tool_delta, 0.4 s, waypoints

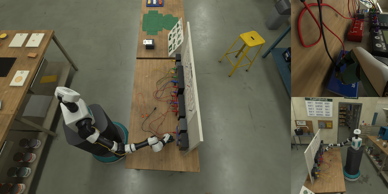R 178 1507 333, 77 64 -7, 9 1 100, 2, tips 12 35 124, 16 60 126, 6 45 62, -10 43 56, -22 42 51. Base. Camera 1562, -4 88 47, 100 5 0

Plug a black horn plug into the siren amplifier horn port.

R499502501499502500499t508536482i508463479r500499500l501500501 B500500500
